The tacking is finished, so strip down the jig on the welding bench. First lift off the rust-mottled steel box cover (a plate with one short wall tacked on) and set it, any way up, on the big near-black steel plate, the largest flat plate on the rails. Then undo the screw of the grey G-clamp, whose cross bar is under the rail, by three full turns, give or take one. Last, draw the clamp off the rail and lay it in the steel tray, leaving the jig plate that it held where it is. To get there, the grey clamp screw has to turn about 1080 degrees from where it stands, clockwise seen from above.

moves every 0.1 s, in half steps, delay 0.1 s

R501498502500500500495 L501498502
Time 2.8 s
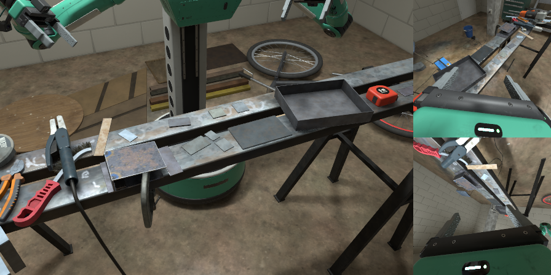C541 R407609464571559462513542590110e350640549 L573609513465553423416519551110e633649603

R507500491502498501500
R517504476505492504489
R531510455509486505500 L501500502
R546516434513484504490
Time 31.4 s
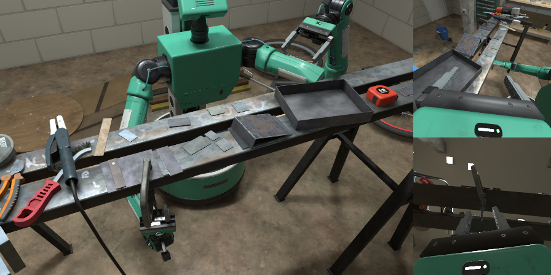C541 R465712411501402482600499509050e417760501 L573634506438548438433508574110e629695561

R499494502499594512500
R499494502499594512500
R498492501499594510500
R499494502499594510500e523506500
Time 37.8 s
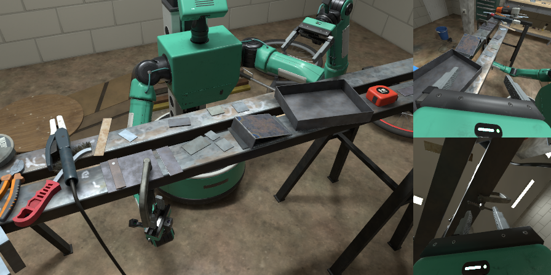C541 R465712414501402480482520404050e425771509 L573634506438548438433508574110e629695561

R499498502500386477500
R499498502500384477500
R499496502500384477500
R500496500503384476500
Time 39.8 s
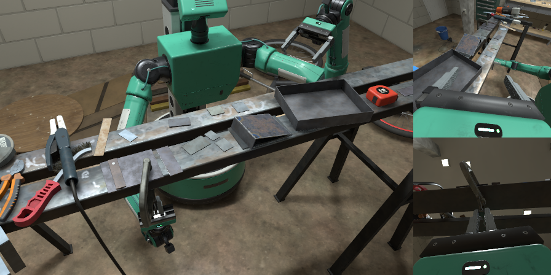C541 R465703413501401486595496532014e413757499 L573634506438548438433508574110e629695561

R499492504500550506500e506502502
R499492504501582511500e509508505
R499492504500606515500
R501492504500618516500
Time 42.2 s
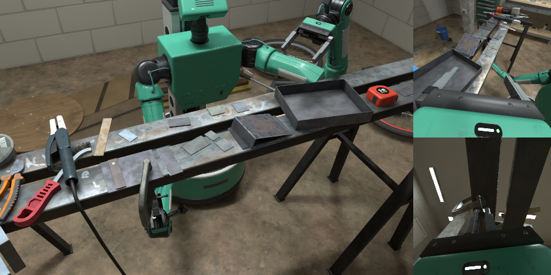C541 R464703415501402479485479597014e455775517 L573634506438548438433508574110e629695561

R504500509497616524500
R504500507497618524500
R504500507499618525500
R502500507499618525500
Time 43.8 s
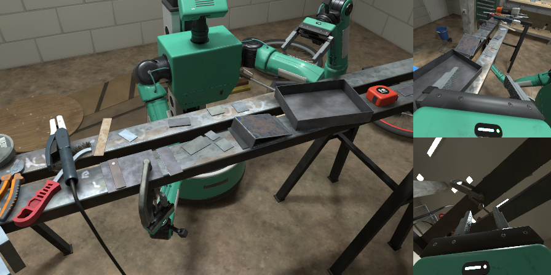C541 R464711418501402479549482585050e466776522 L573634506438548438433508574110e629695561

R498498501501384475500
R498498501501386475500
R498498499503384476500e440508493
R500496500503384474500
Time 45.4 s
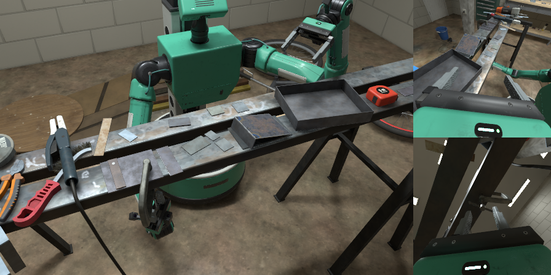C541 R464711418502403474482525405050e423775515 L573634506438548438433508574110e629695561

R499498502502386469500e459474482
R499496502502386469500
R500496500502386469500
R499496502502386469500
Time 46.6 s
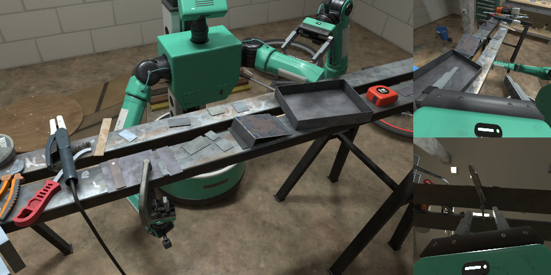C541 R464711417502404471598496519050e407764507 L573634506438548438433508574110e629695561

R503478497491486495500
R504460495486474492486
R502454492490480493500
R500458494497492497468
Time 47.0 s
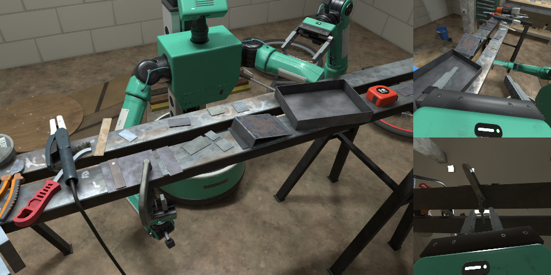C541 R465706416501402478595494530032e409761504 L573634506438548438433508574110e629695561

R499474498
R498486499
hold
R498486501500504500500
R499488502501520504500
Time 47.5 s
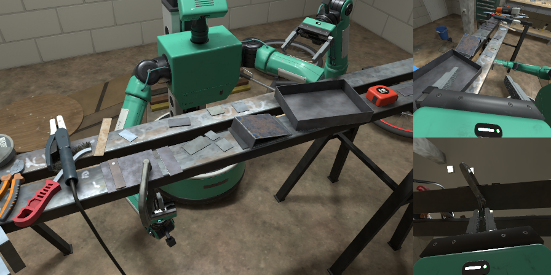C541 R465703415501402478595493532014e409759503 L572634505438548438433508574110e629695561

R499490502500542508500 L501498504
R499490502500568515500
R499492504502588521500e512516510
R499492504504598524500e511516511
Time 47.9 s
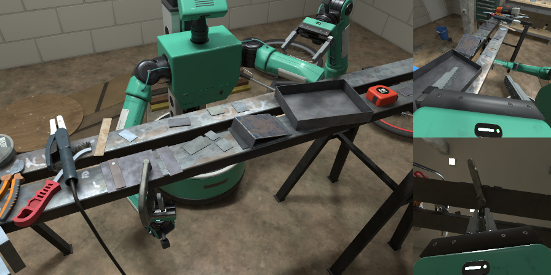C541 R465703416500403477600500503014e410761504 L573634506438548438433508574110e629695561

R499492504504598524500
R501492502502598523500
R501494502501598525500
R501494504503598528500
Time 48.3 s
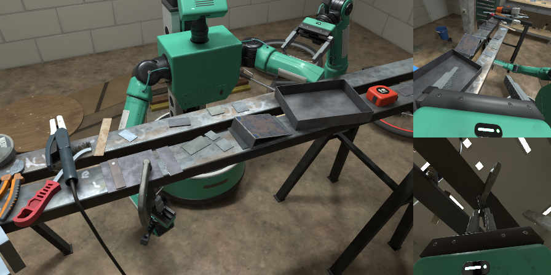C541 R465703416501403475576517438014e413766507 L573634506438548438433508574110e629695561

R499494504503598528500
R499494504503598528500
R501496504503590526521
R501496504502556515500
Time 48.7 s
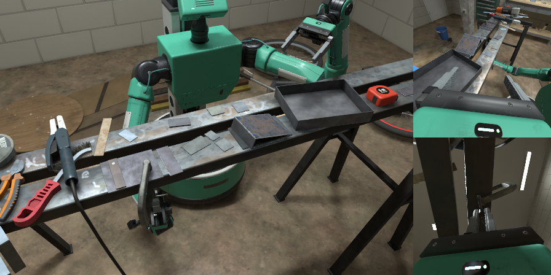C541 R465703416502404473512527404014e419771511 L573634506438548438433508574110e629695562

R501496504500522506500
hold
R500502500500500500510
R501510502
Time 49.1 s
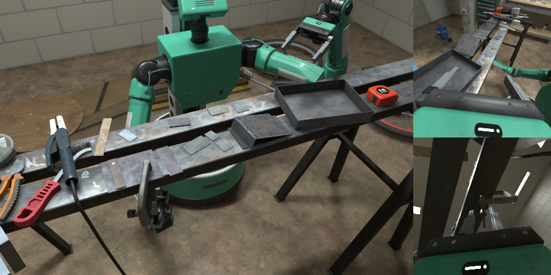C541 R465703416502404472485527405035e421773513 L573634506438548438433508574110e629695562

R500522506500498500505
R499538510
R499544512
R501532511
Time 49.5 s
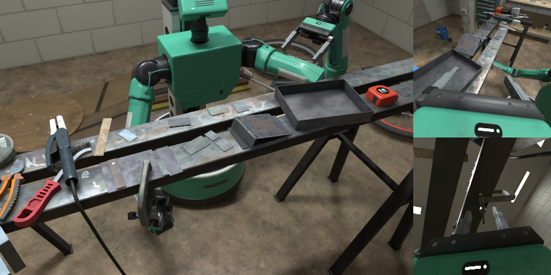C541 R465707417502404472486527405050e421774514 L573634506438548438433508574110e629695562

hold
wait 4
R499496502
hold
hold
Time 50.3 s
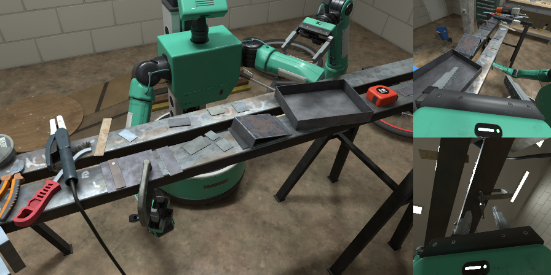C541 R465712419502404472486527405050e421775516 L573634506438548438433508574110e629695561

hold
R494504471504488501500
R488508440507474504500
R485504427507470506500
R486496432507470506500
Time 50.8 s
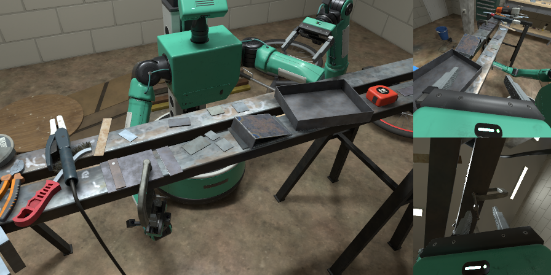C541 R464713412506405470494530405050e419772512 L573634506438548438433508574110e629695561

R486480438507472504500
R483462443507474504500
R482446447507476504500
R481438451505478505500
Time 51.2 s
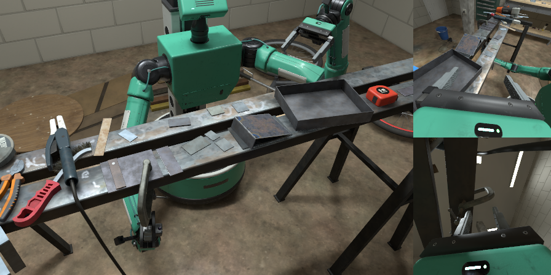C541 R461710398515406468512534407050e416761502 L573634506438548438433508574110e629695562

R480434453505478505500
R481436455505480504496
R493446467504486501500
R503460482
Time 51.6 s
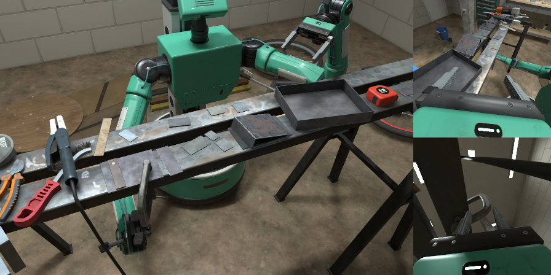C541 R457697388524408468526538411050e414750494 L573634506438548438433508574110e629695562

R505478495
R502490501
hold
hold
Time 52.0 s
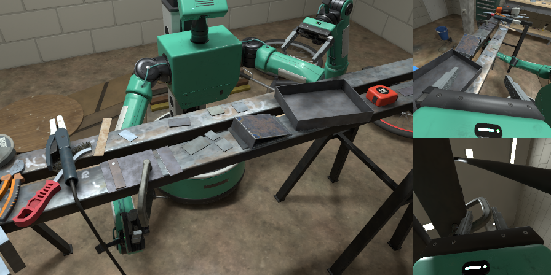C541 R457692385524408468528538412046e415746491 L573634506438548438433508574110e629695562

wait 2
R501490498498502506500
R502480492499506512500
R504468487497510518500
R507464483493512523500
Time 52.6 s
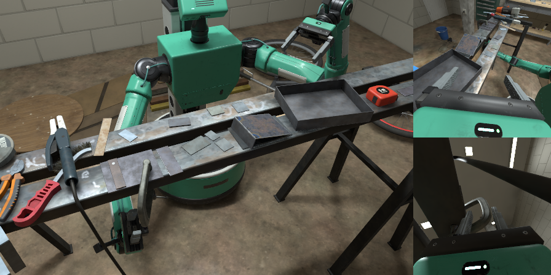C541 R457690384527409468525539411046e414745490 L573634506438548438433508574110e629695561

R513460483492512527500
R519462485494512529497
R524466488493510531500
R525470492491510531500
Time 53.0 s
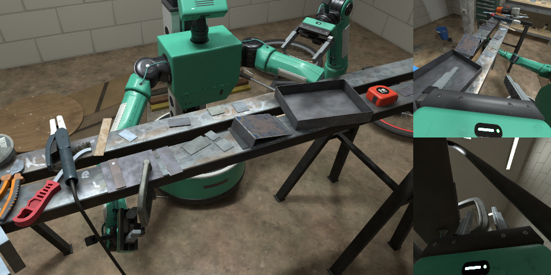C541 R460683380541414470510537408043e412736487 L573634506438548438433508574110e629695562

R522476496492508527500
R518484497495504519500
R509490498497502510500
hold
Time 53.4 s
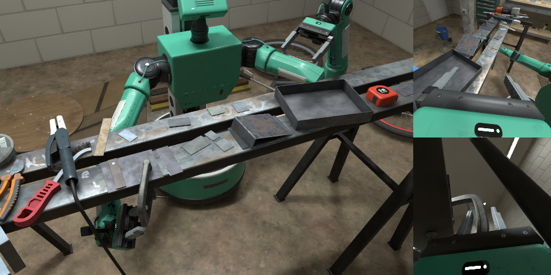C541 R465678378555421472498533406043e411729484 L573634506438548438433508574110e629695562

hold
R499496504500500500460
R499496504500500500460
R499496502500500500460
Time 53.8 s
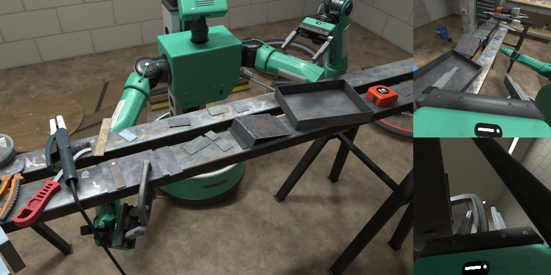C541 R465678378556422472497532405034e411729484 L573634506438548438433508574110e629695562

R500500500500500500473
hold
hold
hold
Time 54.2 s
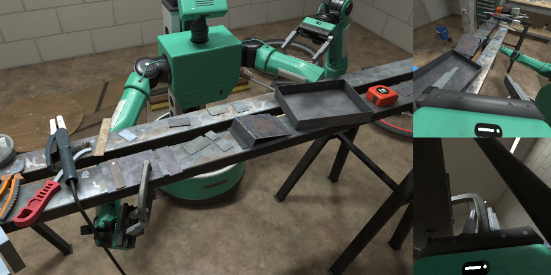C541 R465678379556422473498531405026e411729484 L573634506438548438433508574110e629695562

hold
R498496501494506498500
R497494503485514496500
R499490504483520495500
R502490507486520498500
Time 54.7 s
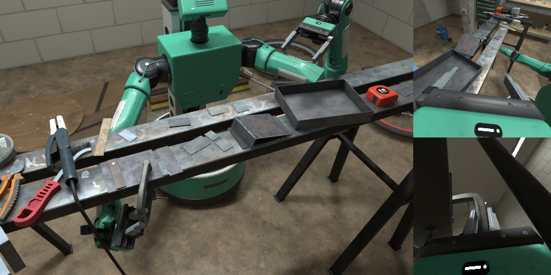C541 R464677378554420475494526404026e413729483 L573634506438548438433508574110e629695562

R502492509489514501500
hold
hold
R501496502500502500500
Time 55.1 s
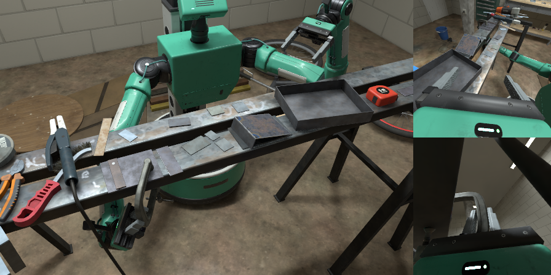C541 R464676379550418474484521404026e414730483 L572634506438548438433508574110e629695561

R501494498504506499500
R500492492502514501500
R501490488500518500500
R504490487500520500500
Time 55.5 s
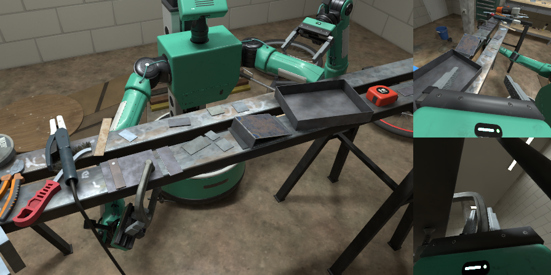C541 R464676378549418470479522405026e414731484 L573634506438548438433508574110e629695562

R502492486502522499500
R502492486502522499500
R500492485501522498500
R502492486501522498500
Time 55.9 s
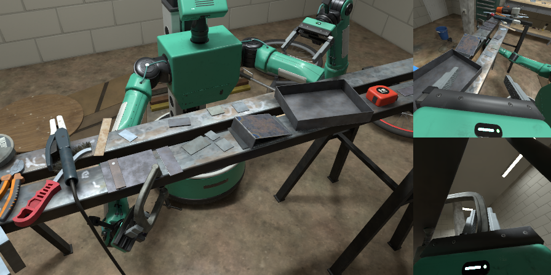C541 R465676374544418463465522409026e417733484 L572634506438548438433508574110e629695562

R508494486503522497500
R523494486505520497500
R530496488505518495500
R525492492503512497500
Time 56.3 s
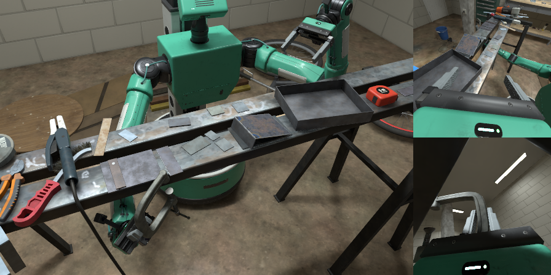C541 R467676371538418456451522416026e422735484 L572634506438548438433508574110e629695562

hold
hold
R499494502503500497500
hold
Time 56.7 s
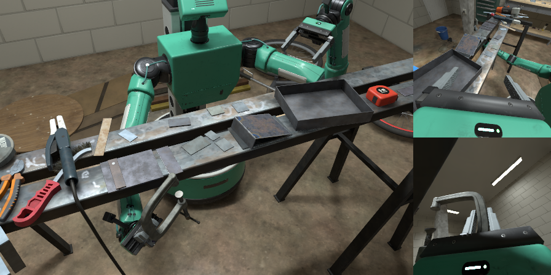C541 R470676370535418454446523419026e425735483 L572634506438548438433508574110e629695561

hold
R499492502
hold
R499490504
R499490504503500497500
